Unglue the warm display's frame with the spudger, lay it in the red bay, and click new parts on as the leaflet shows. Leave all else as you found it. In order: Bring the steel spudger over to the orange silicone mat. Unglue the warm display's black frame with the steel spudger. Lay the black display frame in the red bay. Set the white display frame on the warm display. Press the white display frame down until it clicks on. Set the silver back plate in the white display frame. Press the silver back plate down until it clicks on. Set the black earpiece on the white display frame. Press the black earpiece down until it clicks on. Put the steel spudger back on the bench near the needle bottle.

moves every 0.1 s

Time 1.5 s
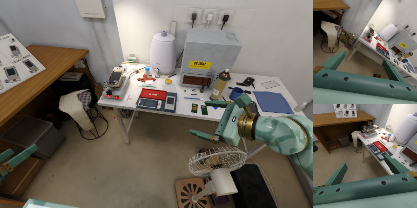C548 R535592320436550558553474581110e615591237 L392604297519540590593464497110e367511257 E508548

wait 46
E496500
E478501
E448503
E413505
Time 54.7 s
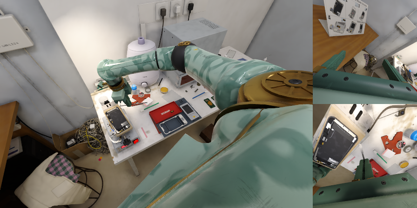C551 R464632357521598500501500600003e523561348 L384603184438541567557464574110e401510141 E454551

hold
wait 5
R500502499
R499504499
R498505499
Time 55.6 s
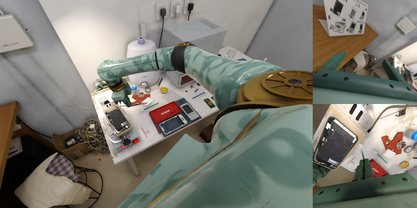C551 R464633357521598500501500600003e522561348 L384603184438541567557464574110e401510141 E454551

R499504499
R499502499
R499501499
R498500499
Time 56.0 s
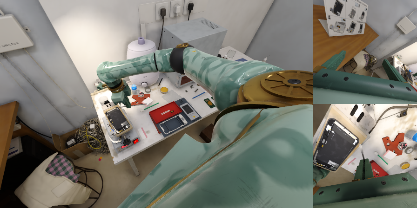C551 R463634356521598500502500600003e521562348 L384603184438541567557464574110e401510141 E454551

R498500498
R501500500
hold
hold
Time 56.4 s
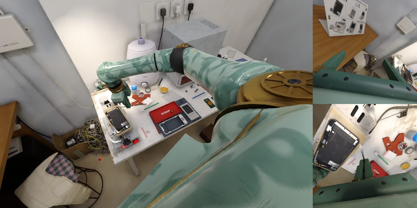C551 R463634356521598500501500600003e522562348 L384603184438541567557464574110e401510141 E454551

hold
hold
hold
hold
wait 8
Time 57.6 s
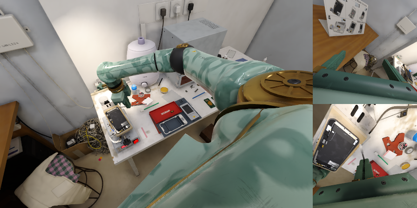C551 R463634356521598500501500600003e522562348 L384603184438541567557464574110e401510141 E454551

hold
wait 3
R500500500
R498500501
R497500501500501501500
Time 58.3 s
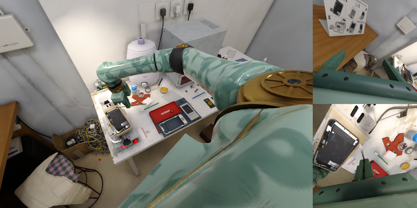C551 R463634357521598500502500600003e521562348 L384603184438540567557464574110e401510141 E454551

R500500497
R504500492
R507500489
R507500489
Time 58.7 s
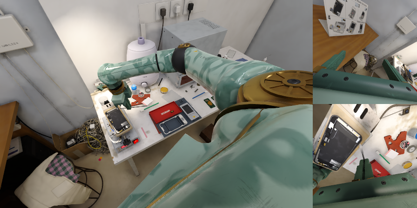C551 R465634354520598500503499600003e523562348 L384603184438540567557464574110e401510141 E454551

R507499489
R506499489
R506500489
R506500489499499501500
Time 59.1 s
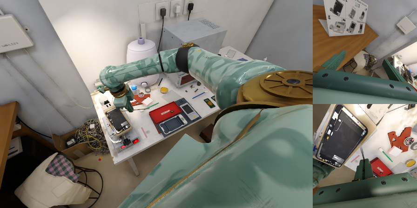C551 R467634350520598500503499600003e526562349 L384603184438541567557465574110e401510141 E454551

R507499489
R507499489
R506500489
R506500489
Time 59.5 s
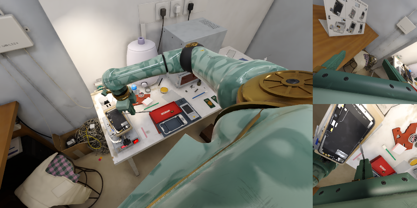C551 R470634346520598500502500600003e529562349 L384603184438541567557465574110e401510141 E454551

R506499489
R506499489500500501500
R506500489
R507500488
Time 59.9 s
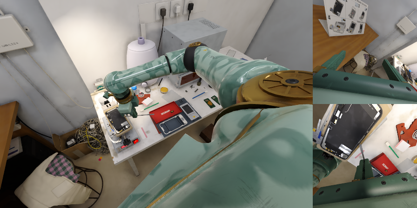C551 R473635342519598500503499600003e532562350 L384603184438541567557465574110e401510141 E454551

R507500488
R506499489
R506499489499500501500
R506499488499502501500
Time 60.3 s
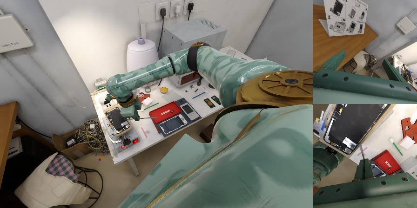C551 R476635337518598500503500600003e535562350 L384603184438541567557465574110e401510141 E454551

R506500487499503501500
R506500487499504501500
R506499486499505501500
R506499486500506500500
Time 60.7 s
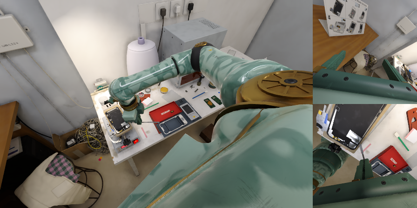C551 R479635333518598499509500600003e537562350 L384603184438541567557465574110e401510141 E454551

R504500486500511500500
R502500486499516501500
R500500485499520501500
R498499485500522500500
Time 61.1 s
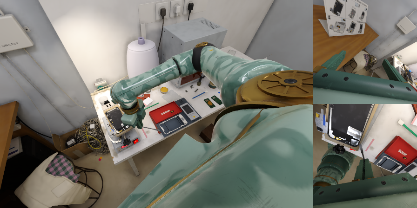C551 R480635327517599495530500595003e538562350 L384603184438541567557465574110e401510141 E454551

R496499485500523500500
R495499486500523501500
R493500487499523501500
R492500487499523501500
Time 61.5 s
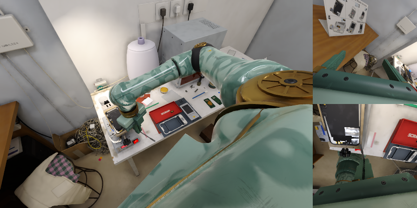C551 R478635321514598489564500577003e537562350 L384603184438540567557465574110e401510141 E454551

R490499488500523500500
R488499489500523501500
R487500491500523501500
R487500493501523501500
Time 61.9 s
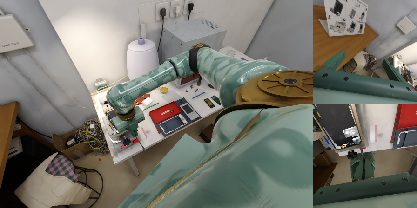C551 R475635317510598485583500555003e535563350 L384603184438540567557464574110e401510141 E454551

R486500494501523501500
R485500495501522501500
R483500494502518502500
R484501495503513502500
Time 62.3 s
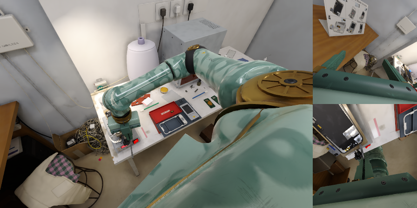C551 R469635313504599484597500525003e532564349 L384603184438540567557464574110e401510141 E454551

R490500498502507501500
hold
R498500502501500501500
hold
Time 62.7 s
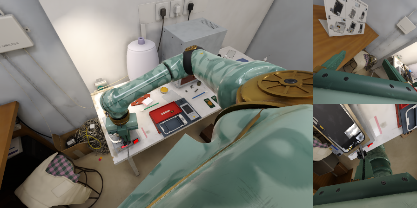C551 R467635312503599485598500521003e530564349 L384603184438540567557464574110e401510141 E454551

hold
hold
hold
hold
hold
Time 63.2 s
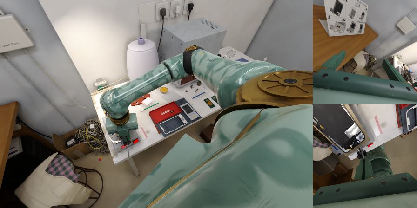C551 R467635312503599485598500521003e530564349 L384603184438540567557464574110e401510141 E454551

hold
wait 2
R494500500502503500500
R488500497503506501500
R485501495504507501500
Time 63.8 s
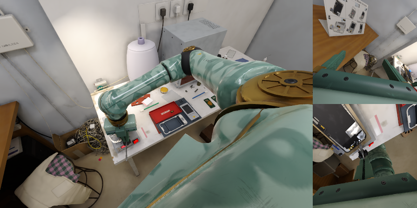C551 R465635311502599486599500516003e528565348 L384603184438540567557464574110e401510141 E454551

R485501495504507501500
R485501495504507501500
R485500496504508501500
R485500497504511501500
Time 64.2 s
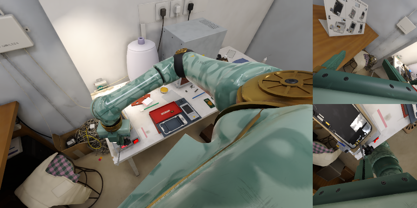C551 R460636308501600490600500505003e522565347 L384603184438540567557464574110e401510141 E454551

R485500498503514501500
R484500500503518501500
R484500501502521500500
R485500503502522500500
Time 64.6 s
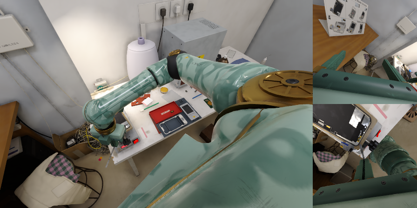C551 R454636307499600493598500479003e517566345 L384603184438540567557464574110e401510141 E454551

R485500504501522500500
R486500506501522501500
R486499507501522501500
R486499509501522500500
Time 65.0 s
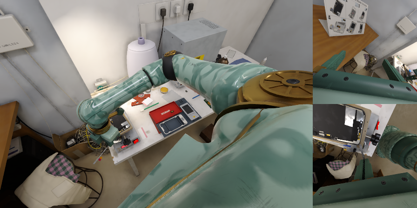C551 R448636308497600494586500449003e513565344 L384603184438540567557464574110e401510141 E454551

R487500511501523500500
R489500511501523500500
R490500512501523500500
R491499513501523500500
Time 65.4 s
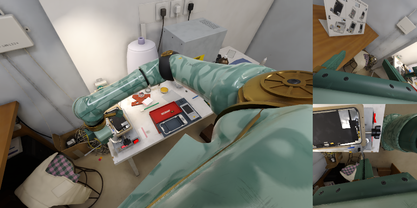C551 R443636311495600495565499424003e511565343 L384603184438541567557464574110e401510141 E454551

R492499515501523500500
R493500515501522500500
R494500515501520500500
R495500515501513499500
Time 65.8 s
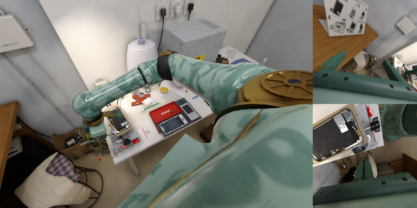C551 R440636316493600496539499408003e510564343 L384603184438541567557464574110e401510141 E454551

R495500514501507499500
R497500510
hold
hold
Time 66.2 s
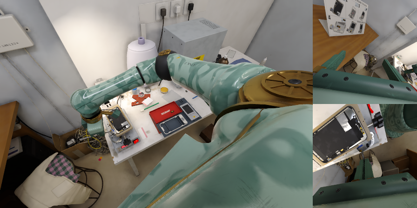C551 R438636319494600497533499405003e509564342 L384603184438541567557464574110e401510141 E454551

R502500503501500500500
hold
hold
hold
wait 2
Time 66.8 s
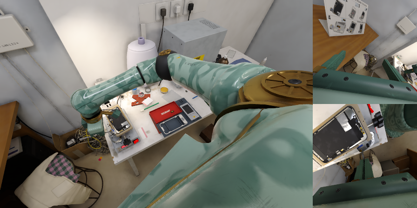C551 R438636320493600497532499405003e509564342 L384603184438541567557464574110e401510141 E454551

hold
hold
hold
hold
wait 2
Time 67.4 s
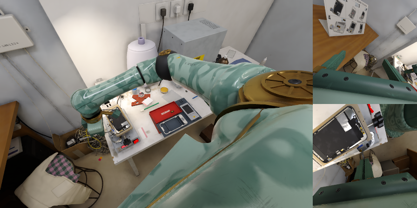C551 R438636320493600497532499405003e509564342 L384603184438541567557464574110e401510141 E454551

R499500507501501499500
R496500512501503499500
R494500515501504500500
R494499515501504500500
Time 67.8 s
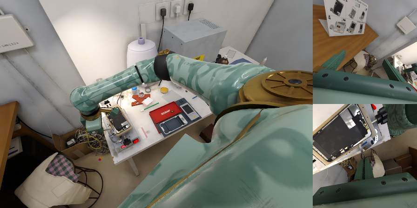C551 R436636323493600497529499404003e508564342 L384603184438541567557464574110e401510141 E454551

R494499515501504501500
R494499515501504501500
R494499515500504501500
R494499515500504501500
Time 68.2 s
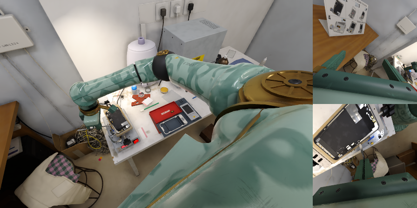C551 R432636328491600497521499402003e507564341 L384603184438541567557464574110e401510141 E454551

R494499515501503501500
R495499515501503501500
R494499516501504502500
R494499516501504502500
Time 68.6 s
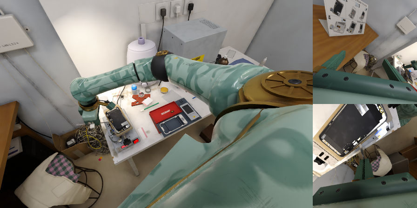C551 R429635333488599497516499401003e506564341 L384603184438541567557464574110e401510141 E454551

R495500515501504501500e497496500
R495500515501504501500
R495499515501504501500
R495498516501503501500
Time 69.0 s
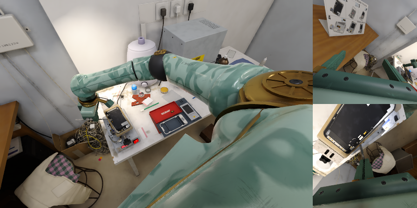C551 R426635338486599498509499400003e505563340 L384603184438541567557464574110e401510141 E454551

R495499516501503501500
R495499516501504501500
R495499515501504501500
R495499515501504501500
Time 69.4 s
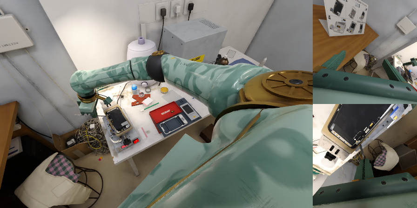C551 R424635343484599498504499400003e503563339 L384603184438541567557464574110e401510141 E454551

R496499516501509501500
R498499517502516501500
R500499517502520501500
R501499517501522501500
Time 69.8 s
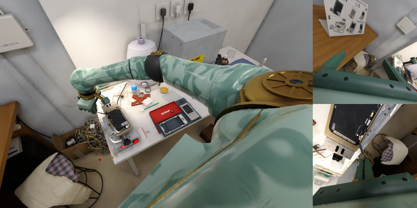C551 R422634349482598503480499402003e502563339 L384603184438541567557464574110e401510141 E454551

R503499517501524502500
R504498516502524502500
R506498514502524502500
R507498513502524503500
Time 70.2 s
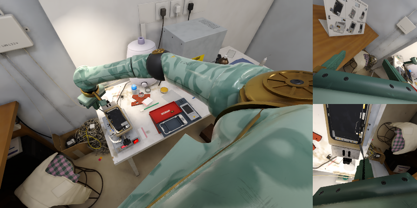C551 R424634355481598511447500415003e503562340 L384603184438541567557464574110e401510141 E454551

R509498512502524503500
R510498511502523502500e506494505
R511499510502523501500e504494504
R512499510502524501500e504495503
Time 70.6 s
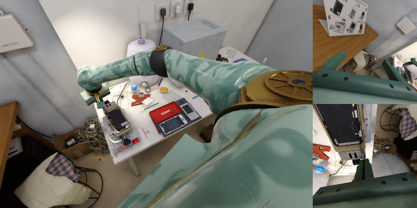C551 R427633359483597519425500434003e506560342 L384603184438540567557464574110e401510141 E454551

R513499509501523501500
R513499508500521500500
R513500508500516500500
R513500508500512500500
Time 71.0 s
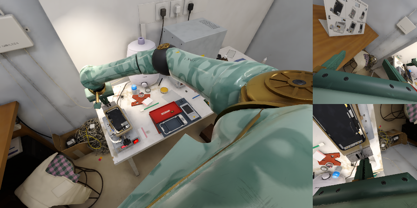C551 R433634364489596524408499461003e507560343 L384603184438541567557464574110e401510141 E454551

R514500508500509500500
R514499509500508500500
R514499509500508500500
R514499508500508499500
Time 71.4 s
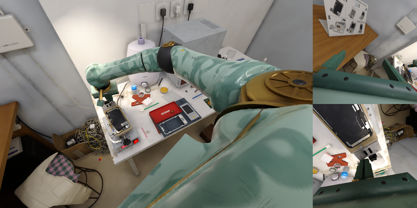C551 R439633367492597525404499473003e511559345 L384603184438541567557464574110e401510141 E454551

R514500507500508499500
R515500507500509500500
R516500506500514500500
R517500505500519500500
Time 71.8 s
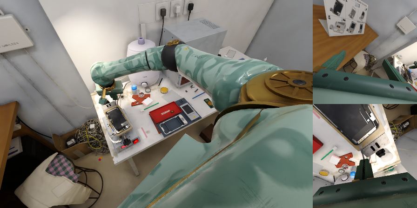C551 R445634370497597526401500490003e515559346 L384603184438541567557464574110e401510141 E454551

R517499503500522500500
R516499501500522500500
R511499502500515499500
R506498504
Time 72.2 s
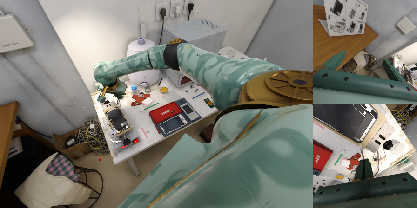C551 R450634371504597525401500514003e516558347 L384603184438541567557464574110e401510141 E454551

R501492503
R500487501e503491503
R500490500e502491503
R501496500
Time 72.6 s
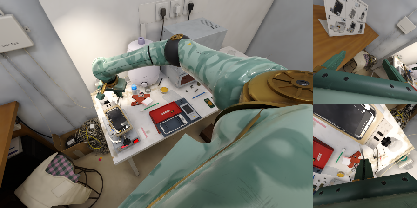C551 R450630372504597526401500515003e517555348 L384603184438541567557464574110e401510141 E454551

R500499500500500500500
hold
hold
hold
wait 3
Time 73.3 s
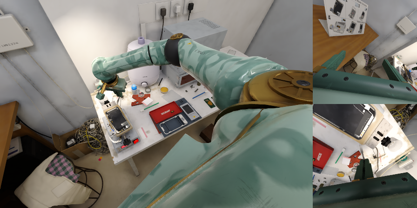C551 R450629372504597526401500515003e517555348 L384602184438541567557464574110e401510141 E454551

hold
hold
hold
hold
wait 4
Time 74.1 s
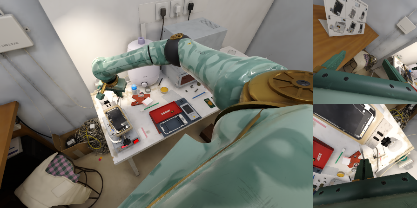C551 R450629372504597526401500515003e517555348 L384602184438541567557464574110e401510141 E454551

R504500497499491500500
R507500494498481500500
R512500491496469499500
R514500489494460499500
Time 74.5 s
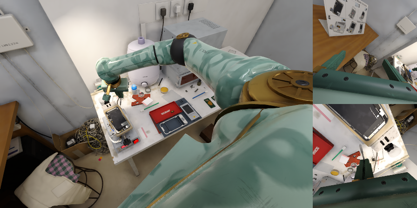C551 R453630369498597523401501490003e523555350 L384603184438541567557464574110e401510141 E454551

R517500487494454499500
R518501485495452498500
R519501485496451497500
R519500485497451497500
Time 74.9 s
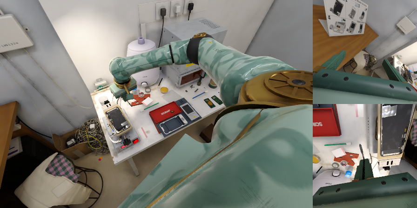C551 R460630364489599512429501429003e536556352 L384602184438540567557464574110e401510141 E454551

R519500486497450497500
R520500486498450497500
R521501486499450497500e517497500
R521501486500450497500
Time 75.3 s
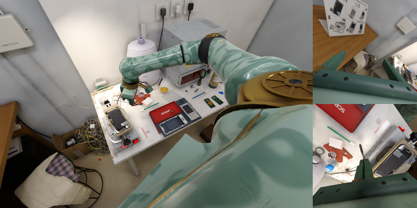C551 R468630358488599501494501400003e545556352 L384603184438540567557464574110e401510141 E454551

R520500486500450497500
R521500487500451497500
R521500487501451498500
R521501487502450498500
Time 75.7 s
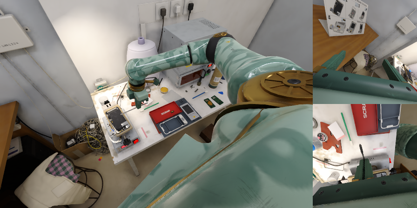C551 R477631352493600496561501421003e551555351 L384603184438541567557464574110e401510141 E454551

R521501487502450498500
R520502488502450498500
R517509490502451499500
R513519493502451499500
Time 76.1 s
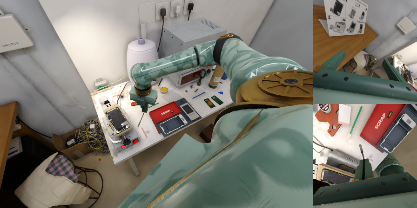C551 R485633347498600497598501481003e555556350 L384603184438540567557464574110e401510141 E454551

R508533496502452500500
R503543498502455501500e492517496
R501545499502467501500
R500540500502480501500
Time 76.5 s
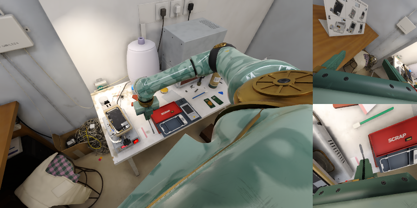C551 R487649346500600499591501541003e553563349 L384603184438541567557464574110e401510141 E454551

R500534500501491501500
R500527500
R500519500
R500512500
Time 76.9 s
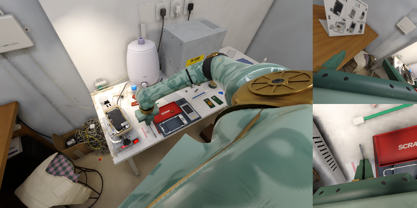C551 R487661346500600500588501548003e550569347 L384603184438541567557464574110e401510141 E454551

R500506500
R500502500500500500510
hold
hold
